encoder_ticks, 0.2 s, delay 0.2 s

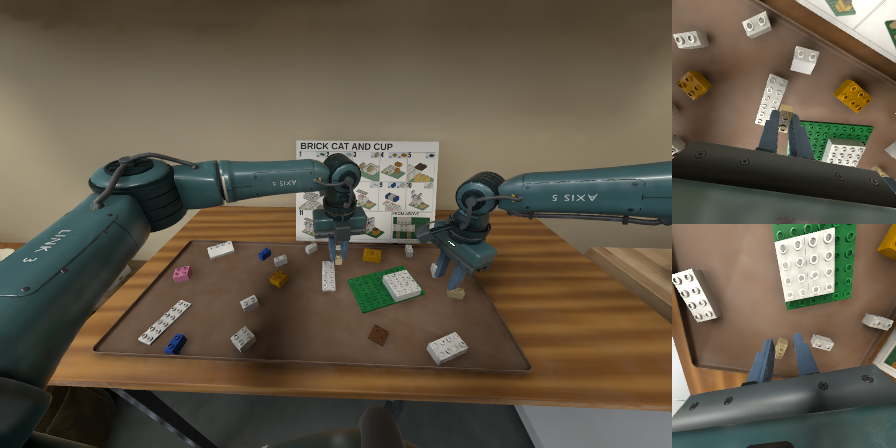R joints 115 33 -125 95 -70 69 113, 488 -175 61, 0 -1 -100, 87 49 0, 27. L joints 96 20 -97 80 -84 87 79, 515 72 71, 0 2 -100, 32 -95 -2, 14. Torso joints 411. Base. Camera 116 14 441, 81 13 -57, 16 -99 0
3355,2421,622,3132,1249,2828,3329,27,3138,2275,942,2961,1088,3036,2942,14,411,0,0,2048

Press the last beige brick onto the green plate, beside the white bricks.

3338,2462,627,3123,1228,2839,3609,27,3123,2082,949,2790,1095,3036,3040,0,412,0,0,2048
